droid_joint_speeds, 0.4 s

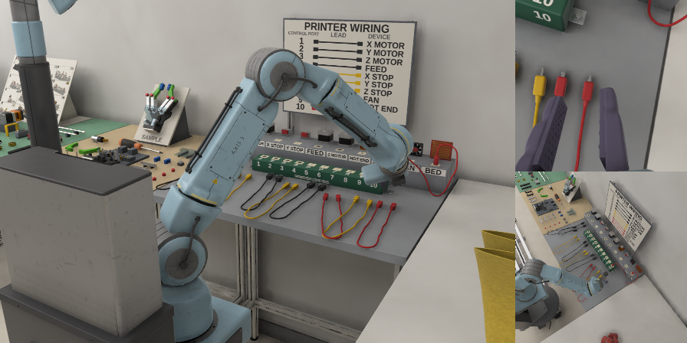R joints 34 29 -6 101 62 41 43, 595 -294 942, 73 8 -68, 38 -87 31, 32. Torso joints 400. Base. Camera -644 -628 1419, 80 49 -34, 52 -86 -1

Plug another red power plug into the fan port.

[-0.02, 0.12, -0.09, 0.01, 0.20, 0.08, 0.61, 0.56, 0.000, 0.000, 0.000, 0.000]
